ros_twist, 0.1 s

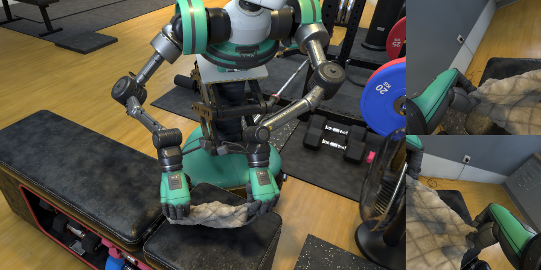R 613 -320 576, -1 6 -100, 100 -4 -1, 0, tips 16 30 123, 21 45 124, 4 44 124, -13 47 122, -28 49 109. L 645 -128 574, -2 -8 -100, -100 -4 3, 1, tips 15 -30 124, 21 -46 124, 5 -46 125, -12 -47 122, -28 -49 109. Camera 1169 -402 1268, -78 19 -59, 23 97 1

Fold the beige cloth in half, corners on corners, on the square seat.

right_twist: {linear: {x: 0.049, y: 0.001, z: 0.181}, angular: {x: 0.00, y: -0.02, z: 0.04}}
right_gripper: {position: 0.000}
right_thumb: {thumb_x: 0.000, thumb_y: 0.000, thumb_z: 0.000}
right_index: {index_x: 0.000, index_y: 0.000, index_z: 0.000}
right_middle: {middle_x: 0.000, middle_y: 0.000, middle_z: 0.000}
right_ring: {ring_x: 0.000, ring_y: 0.000, ring_z: 0.000}
right_little: {little_x: 0.000, little_y: 0.000, little_z: 0.000}
left_twist: {linear: {x: 0.015, y: 0.005, z: 0.182}, angular: {x: 0.00, y: -0.01, z: -0.04}}
left_gripper: {position: 0.000}
left_thumb: {thumb_x: 0.000, thumb_y: 0.000, thumb_z: 0.000}
left_index: {index_x: 0.000, index_y: 0.000, index_z: 0.000}
left_middle: {middle_x: 0.000, middle_y: 0.000, middle_z: 0.000}
left_ring: {ring_x: 0.000, ring_y: 0.000, ring_z: 0.000}
left_little: {little_x: 0.000, little_y: 0.000, little_z: 0.000}
